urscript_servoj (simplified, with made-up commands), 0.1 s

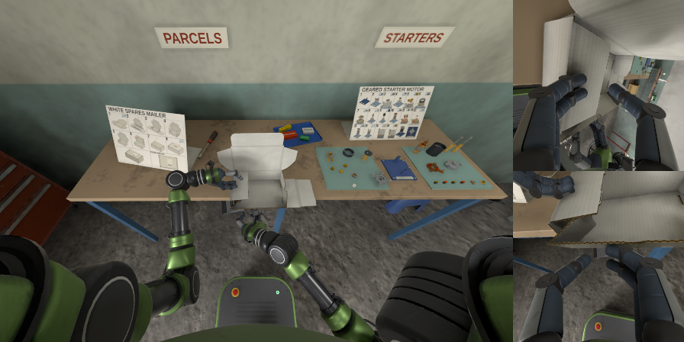R joints -41 -27 129 28 -37 91, 399 35 898, 79 22 -57, 19 -97 -12, 20, tips 0 -19 146, 12 18 146, -12 18 147. L joints 11 4 107 88 -86 107, 529 88 959, 24 -73 -64, 12 -63 76, 31, tips 0 24 146, 12 -25 147, -12 -23 147. Torso joints 591. Base. Head 0 53. Camera 104 0 1590, 61 0 -79, 0 -100 0
right: servoj([-0.7188, -0.4662, 2.2495, 0.4809, -0.6523, 1.5847])
right: rq_move(215)
right: set_thumb([0.000, -0.019, 0.146])
right: set_index([0.012, 0.018, 0.146])
right: set_middle([-0.012, 0.018, 0.147])
left: servoj([0.1897, 0.0611, 1.8738, 1.5406, -1.4972, 1.8723])
left: rq_move(193)
left: set_thumb([0.000, 0.024, 0.146])
left: set_index([0.012, -0.025, 0.147])
left: set_middle([-0.012, -0.023, 0.147])
set_torso([0.591])
set_base([0.000, 0.000, 0.0000])
set_head([0.0003, 0.9187])

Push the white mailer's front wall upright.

right: servoj([-0.6750, -0.4256, 2.2469, 0.5165, -0.7084, 1.5532])
right: set_index([0.012, 0.018, 0.147])
left: servoj([0.1906, 0.0544, 1.8517, 1.5461, -1.4979, 1.8465])
left: rq_move(145)
left: set_index([0.012, -0.029, 0.148])
left: set_middle([-0.012, -0.065, 0.146])
